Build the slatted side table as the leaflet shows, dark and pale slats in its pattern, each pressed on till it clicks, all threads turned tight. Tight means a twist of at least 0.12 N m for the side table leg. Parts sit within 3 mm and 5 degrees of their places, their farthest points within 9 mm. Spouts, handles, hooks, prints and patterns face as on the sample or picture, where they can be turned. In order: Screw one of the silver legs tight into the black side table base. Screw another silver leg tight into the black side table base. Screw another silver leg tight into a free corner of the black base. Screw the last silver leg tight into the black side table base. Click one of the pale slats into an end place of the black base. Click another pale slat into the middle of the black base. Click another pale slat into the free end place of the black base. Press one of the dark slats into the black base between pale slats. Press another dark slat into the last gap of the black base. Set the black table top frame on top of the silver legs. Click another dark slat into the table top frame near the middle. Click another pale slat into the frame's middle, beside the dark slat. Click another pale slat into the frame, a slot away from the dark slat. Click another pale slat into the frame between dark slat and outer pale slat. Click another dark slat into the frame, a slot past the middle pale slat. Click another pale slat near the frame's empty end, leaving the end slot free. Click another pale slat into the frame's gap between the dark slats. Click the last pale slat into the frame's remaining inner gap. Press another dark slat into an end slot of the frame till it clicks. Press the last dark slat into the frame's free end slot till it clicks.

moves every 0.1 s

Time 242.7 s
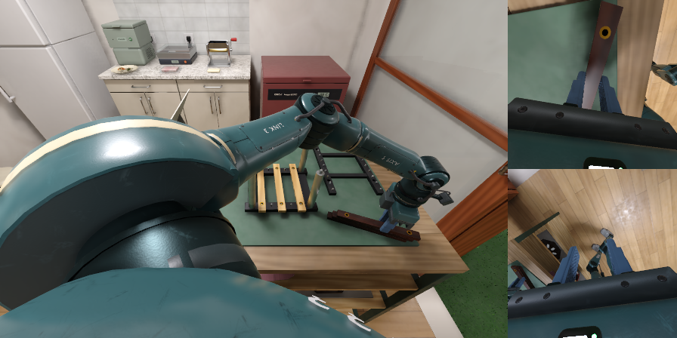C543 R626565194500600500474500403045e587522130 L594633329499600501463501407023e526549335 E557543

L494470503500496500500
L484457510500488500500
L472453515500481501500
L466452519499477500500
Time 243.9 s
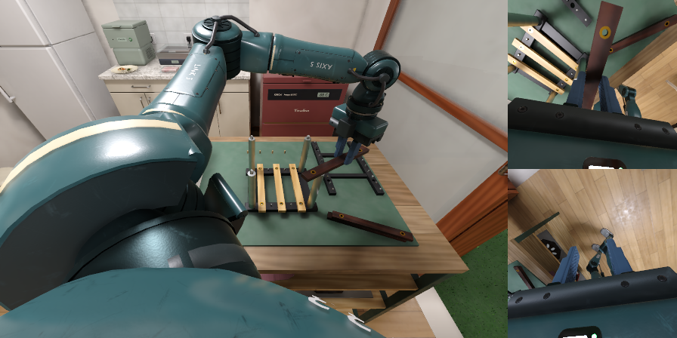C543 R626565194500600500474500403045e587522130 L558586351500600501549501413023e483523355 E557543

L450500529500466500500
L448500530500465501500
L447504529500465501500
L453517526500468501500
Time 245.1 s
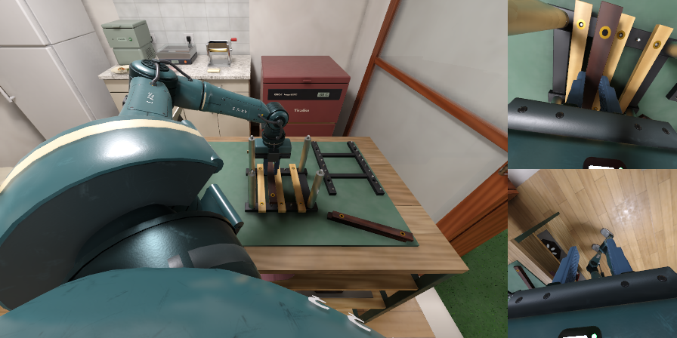C543 R626565194500600500474500403045e587522130 L513624376499600501600501499023e449539354 E557543

hold
hold
hold
L500507500
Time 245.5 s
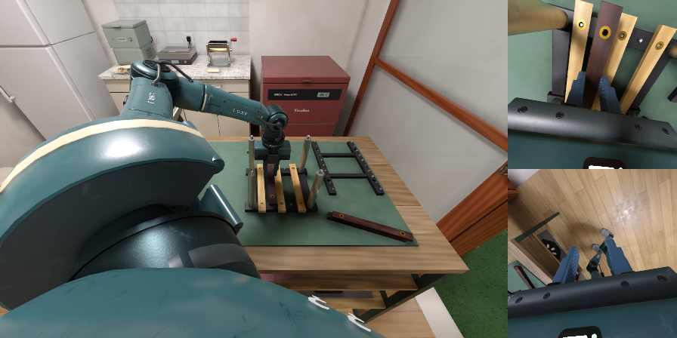C543 R626565194500600500474500403045e587522130 L513625376499600501600501499023e449539354 E557543

L500515500
L500516500
L500512500
L501509500
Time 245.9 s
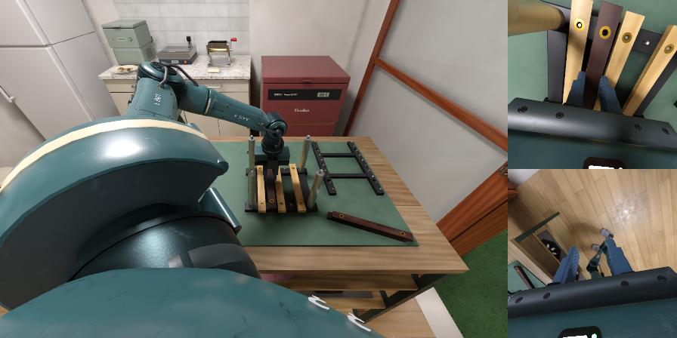C543 R626565194500600500474500403045e587522130 L513631376499600501600501499023e451540355 E557543

L500508500
hold
L500501500
hold
hold
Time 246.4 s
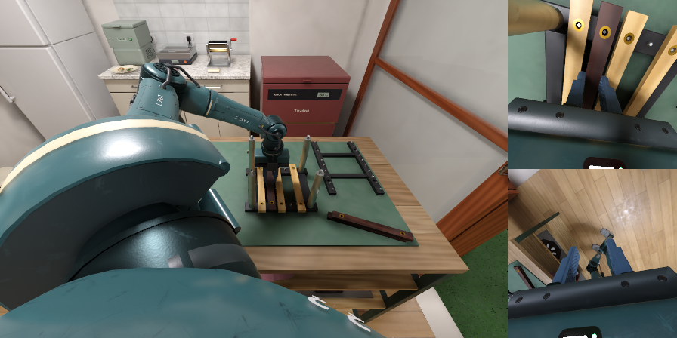C543 R626565194500600500474500403045e587522130 L513632376499600501600501499023e452541355 E557543

L500500500500500500510
L500500500500500500507
hold
hold
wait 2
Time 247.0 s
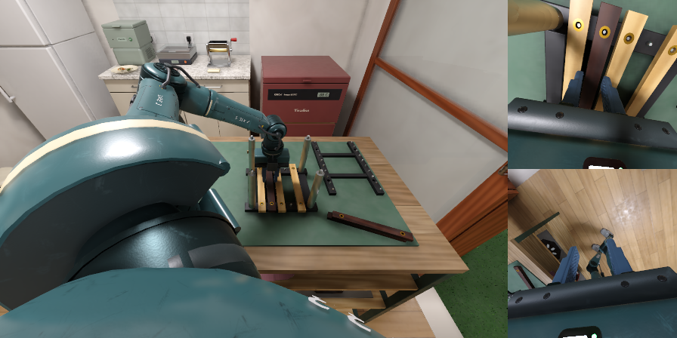C543 R626565194500600500474500403045e587522130 L513632376499600501600501499030e452541355 E557543

L500499495
L500497487
L500496486
L500497492
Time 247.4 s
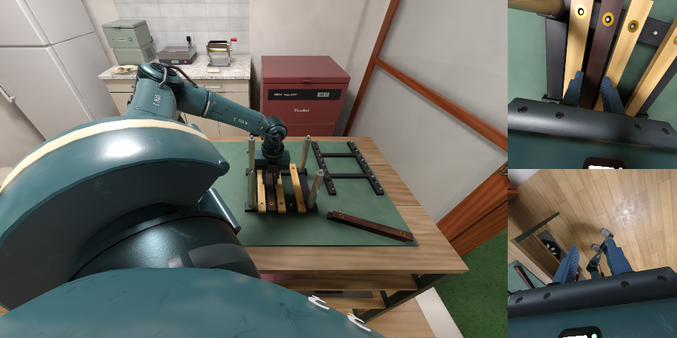C543 R626565194500600500474500403045e587522130 L513631372499600501600501499030e450541355 E557543

hold
hold
L500500500499500500481
hold
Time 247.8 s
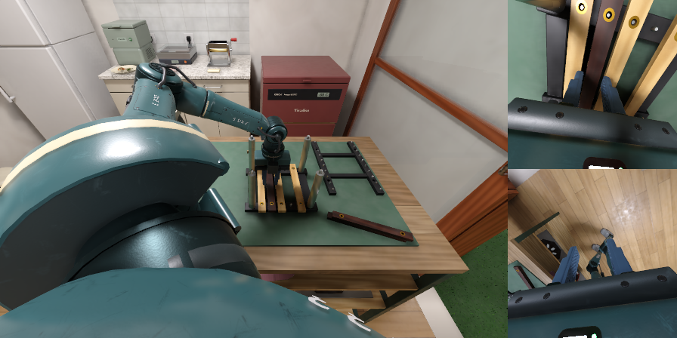C543 R626565194500600500474500403045e587522130 L513631372499600500600501499028e450540354 E557543

L500500500500500500500
hold
L500502500
L500505500
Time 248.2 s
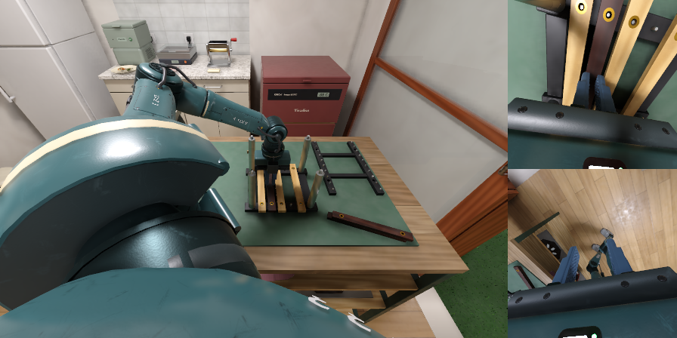C543 R626565194500600500474500403045e587522130 L513631372499600500600501499011e450541355 E557543

L500507500
L500507500
L500508500
L499511500
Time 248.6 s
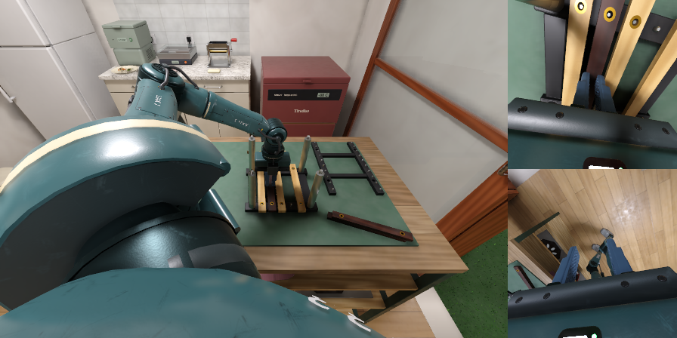C542 R626565194500600500474500403045e587522131 L514633372499600501600501499011e451541355 E557543

L499513500
L499513500
L500513500
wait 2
L500499500500500500535
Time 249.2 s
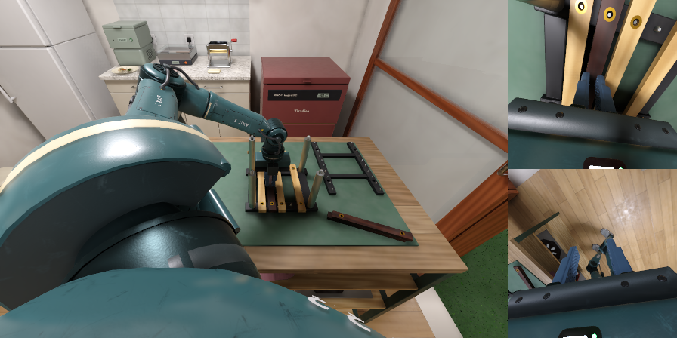C542 R626565194500600500474501403045e588522131 L514633372499600501600501499011e452541356 E557543

L501483500500501500500
L506461500500504500500
L514447498500508500500
L529452496500517500500
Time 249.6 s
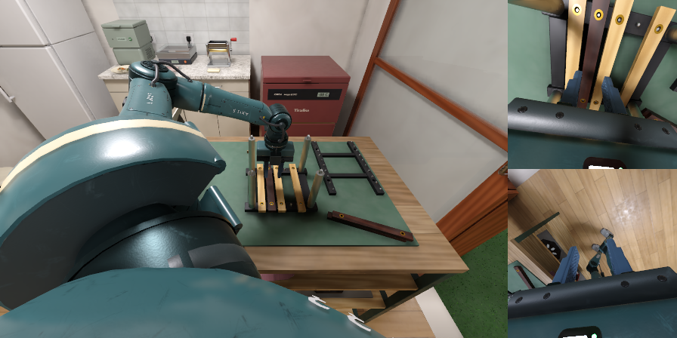C543 R626565194500600500474500403045e587522130 L516619372499600501600501493038e449539354 E557543

L544465495500526500500
L554478491499532500500
L557487487500535500500e554489508
L557494483500537500500e554489504
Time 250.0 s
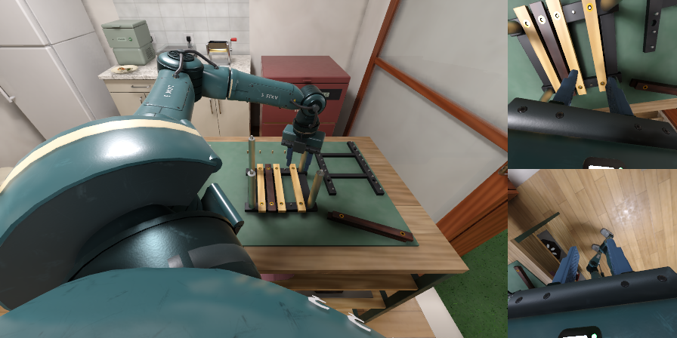C543 R626565194500600500474500403045e587522130 L537609367499600500587501452046e466535357 E557543

L556498481500537500500
L554503478500537500500
L551507475500536499500
L548514472500535499500
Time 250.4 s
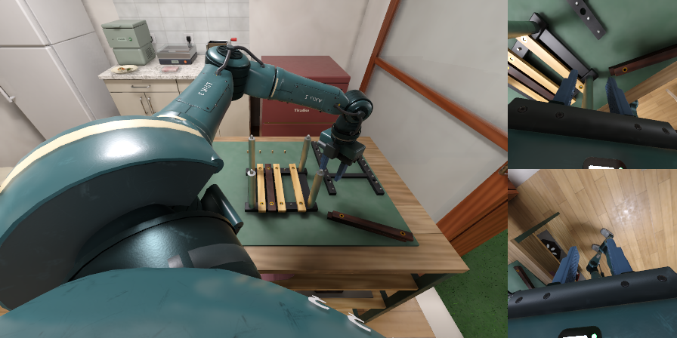C543 R626565194500600500474500403045e587522130 L560609358499600500550501413046e488534356 E557543

L547520470500535499500
L546523467500535499500
L543524464500535500500
L540524463500533500500
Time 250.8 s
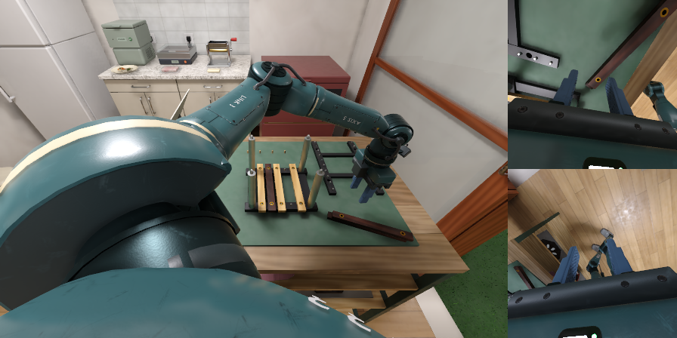C543 R626565194500600500474500403045e587522130 L579618344499600500501500400046e508540349 E557543

L536523463500531499500
L528519469500525499500
L519514478500517499500
L510508489500509499500
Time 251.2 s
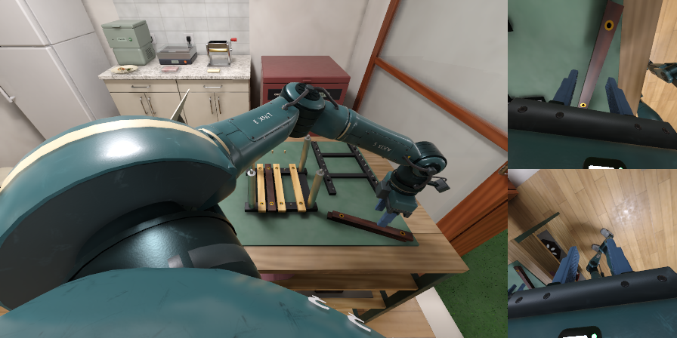C543 R626565194500600500474500403045e587522130 L591627331499600500465500406046e521546340 E557543

hold
hold
hold
hold
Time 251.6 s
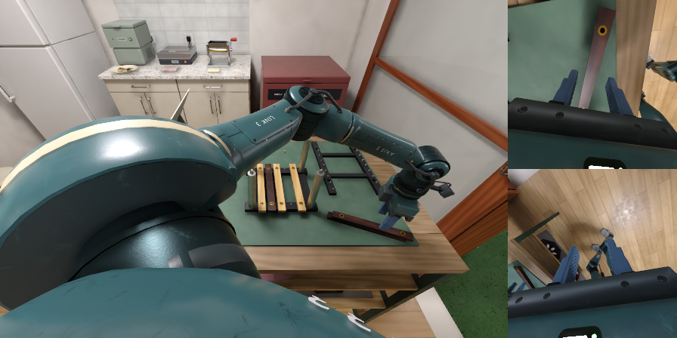C543 R626565194500600500474500403045e587522130 L592627330500600500462500407046e522547339 E557543

L500509500501500500488
L500519500501500501500e506506494
L499523500
L501518501
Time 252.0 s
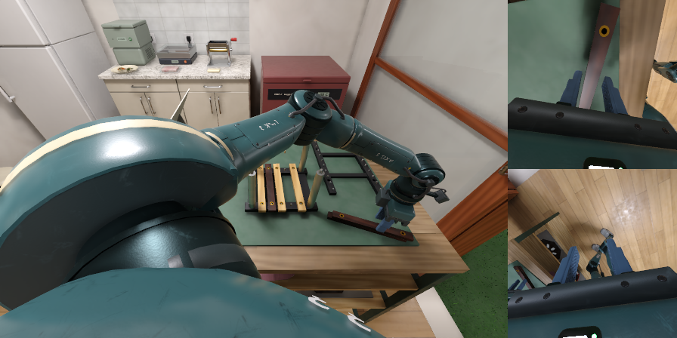C543 R626565194500600500474500403045e587522130 L592633330499600501462500407034e524549337 E557543

L500510500
hold
L500500500
hold
